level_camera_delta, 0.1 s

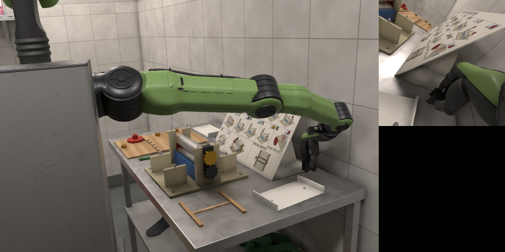R 375 467 1077, -2 100 8, -18 -9 98, 18, tips 15 30 124, 21 63 125, 4 64 125, -13 59 121. Base. Camera 533, -2 28 96, 100 6 0

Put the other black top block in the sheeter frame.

R505501491500500500485t502516494i499489496m500494498r500501500 B500500500
